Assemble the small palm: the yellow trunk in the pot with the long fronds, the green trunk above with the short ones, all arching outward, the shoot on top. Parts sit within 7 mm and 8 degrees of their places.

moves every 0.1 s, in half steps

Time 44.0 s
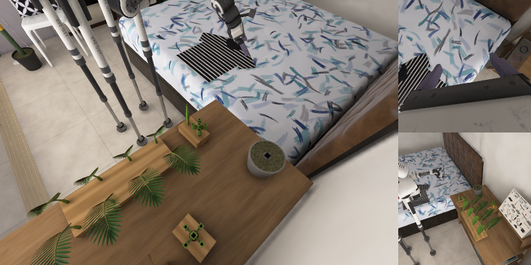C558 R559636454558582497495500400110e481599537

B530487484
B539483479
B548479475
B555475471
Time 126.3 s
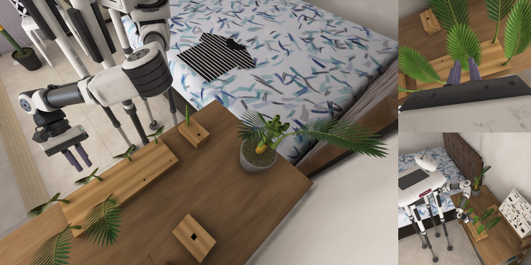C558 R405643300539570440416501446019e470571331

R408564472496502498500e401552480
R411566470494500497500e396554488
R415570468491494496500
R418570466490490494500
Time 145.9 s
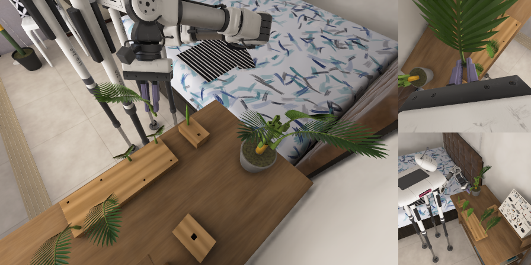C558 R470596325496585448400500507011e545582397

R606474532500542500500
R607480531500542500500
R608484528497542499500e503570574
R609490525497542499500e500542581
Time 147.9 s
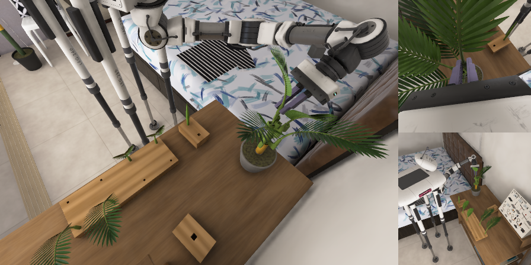C558 R554600327437573472461501592011e548594415

Re500478507
hold
hold
hold
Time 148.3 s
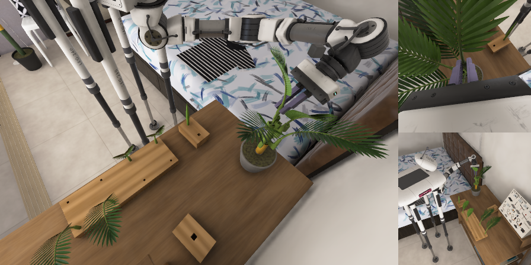C558 R554600328437573473461501592011e548591416

R498502497503500501500
R494502494505500501500
R491504492505500501500
R491504492505500501500
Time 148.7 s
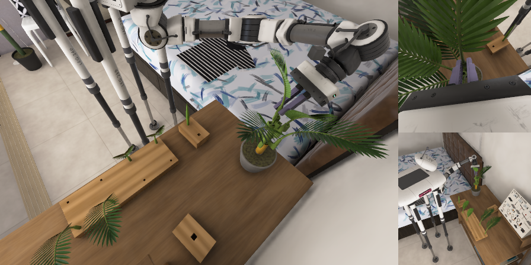C558 R553600326437573474461498592011e548591415

R492504493505498501500
R493506495
R496508498503500501500
R500512500
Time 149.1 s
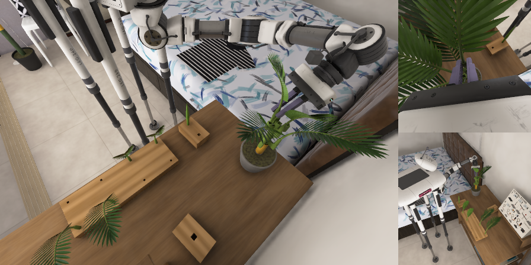C558 R552602325436573476460496592011e548591414

R500512500
R500512500
R500512500
R500512500
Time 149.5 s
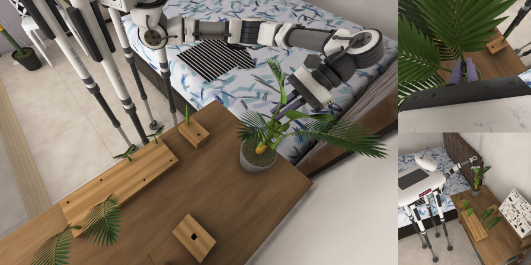C558 R552604325436573476461495592011e548593414

R500514500
R501512502
R501512502
R500512500
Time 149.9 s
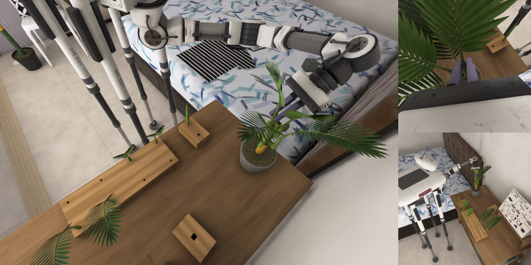C558 R552606326436573476461495592011e548594415

R500512500
R500512500
R498512501
R498510501e501498509
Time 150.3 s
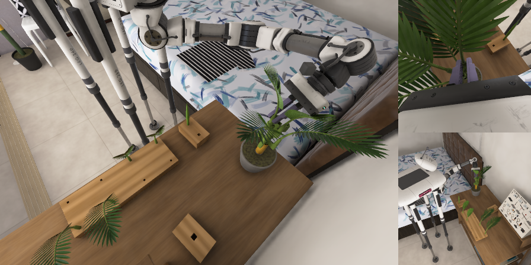C558 R552609326436573476461495592011e548596415

R500506500e501496506
hold
hold
hold
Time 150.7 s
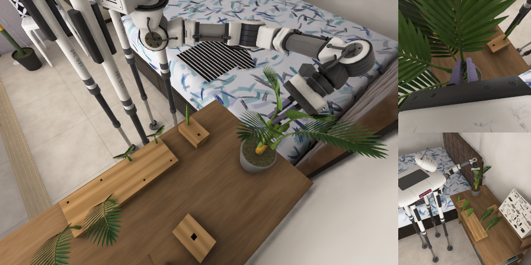C558 R552610326436573476461495592011e548595416

R500500500500500500510
R500500500500500500508
hold
hold
hold
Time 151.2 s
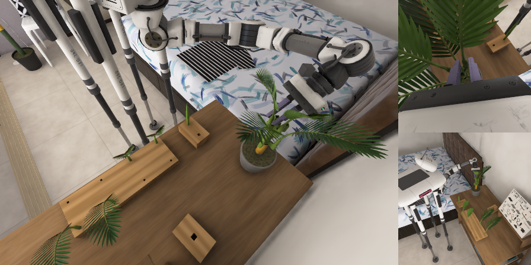C558 R552610326436573476461495592019e548595416

hold
R503498501
R512488505
R521476509
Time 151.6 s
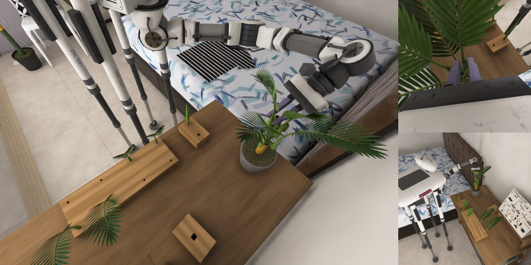C558 R553609326436573476461495592019e548595415

R529466514
R527464519e498466504
R513480527e500466523
R493502536e499488547
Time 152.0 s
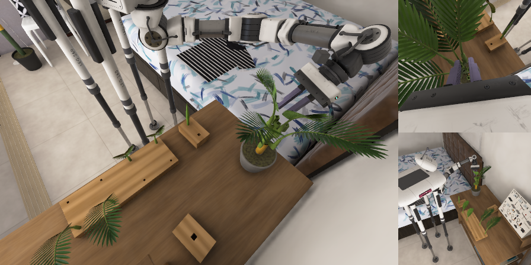C558 R557603330436573476461495592019e548589416

R468526553500502500500e498518573
R447542565
R429552569498504501500
R415558560499506503500e483558588
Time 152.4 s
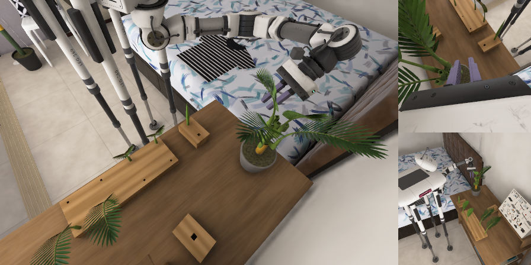C558 R548610341436573477462496592019e547596432

R405560543499506505500e481560571
R398562526497506506500e481556555
R393560511497508506500
R391562498497512506500
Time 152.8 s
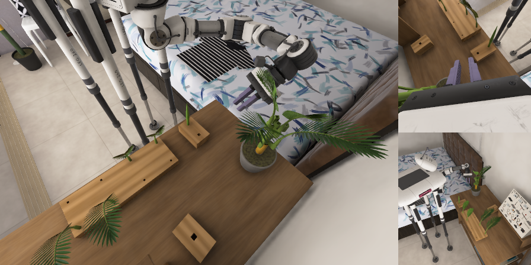C558 R531621348433571478465497594019e543607444

R392560484498514508500e492556493
R394558476496516509500e495550480
R395556473496520509500e498546464
R395558470497524506500e500546452
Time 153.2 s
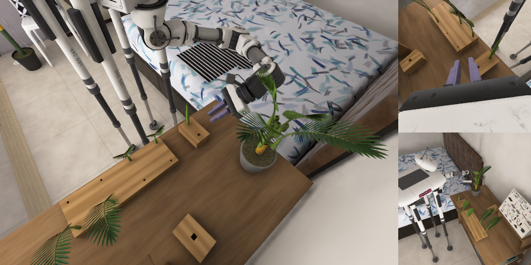C558 R509633345427567483475497597019e542618441

R399558468497526506500e500542440
R400560465497528506500e500540431
R400558467497532506500e498538420
R400558465499534505500e496536408
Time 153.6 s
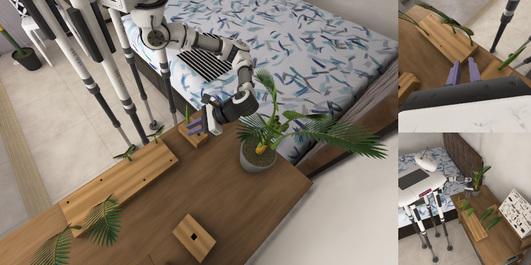C558 R486646338422562499497498600019e542626428

R401556464499536505500e492532398
R400556463500538504500e487528388
R400552463499540503500e479524383
R400550463499540503500e470520379
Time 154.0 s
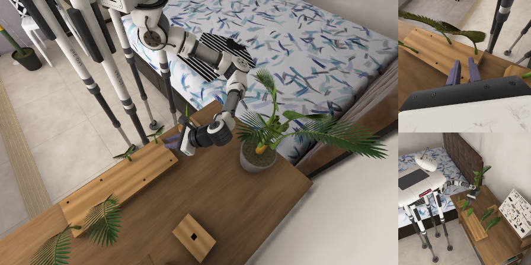C558 R468656331422560517520499598019e539632405

R400546463499540503500e461516375
R398542462499540503500e452510371
R399536461498540501500e441506373
R405530462498536501500e434500381
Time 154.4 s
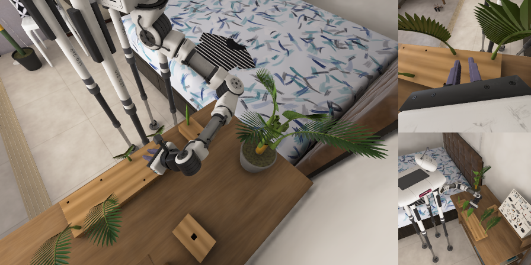C558 R448665324429558539547500588019e530634379

R423520470498528501500
R447512480500520500500
R475506489
hold
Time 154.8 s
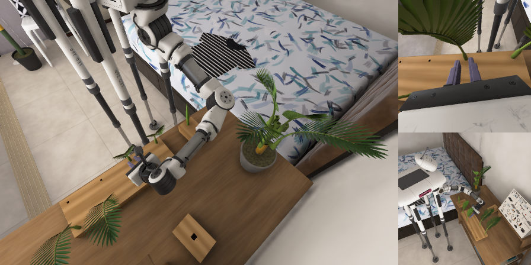C558 R434669319437558552563500577019e520634365

hold
hold
hold
R492508507
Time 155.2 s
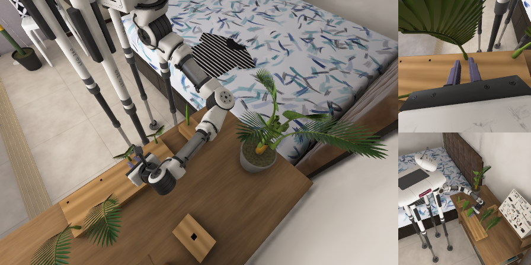C558 R434669319437558551563500578019e520634365

R483516514
R474526524500502500500
R469532527e495518507
R469530527e497514506
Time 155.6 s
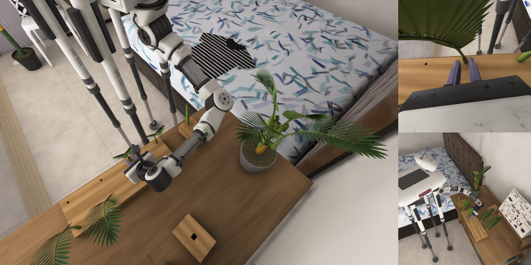C558 R430673323438558552564500577019e519637367

R476522518
R487512510
hold
hold
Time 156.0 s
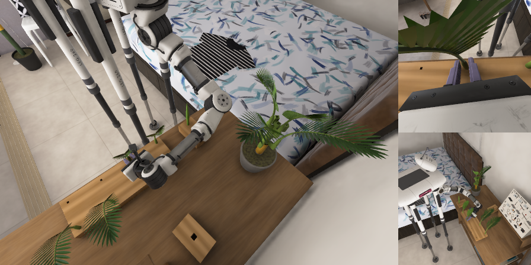C558 R426676325438558552564500577019e519639367

hold
R500500500500500500481
hold
hold
R500500500
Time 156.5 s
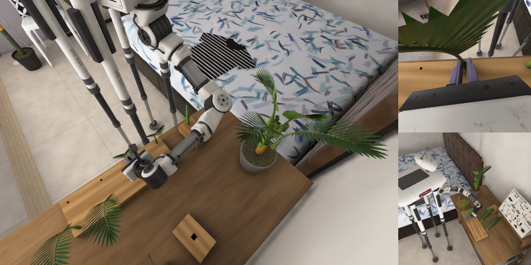C558 R426676325438558552564500577011e519639367

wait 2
R500492500
R500476500
R500456500
R502442499
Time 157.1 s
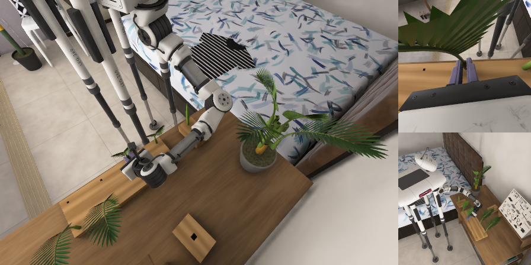C558 R426672325438559552564500577011e519637367

R506428494500494500500e517470497
R513410483501484502500e525464504
R524398477501474502500e534460515
R534396471501466502500e539466528
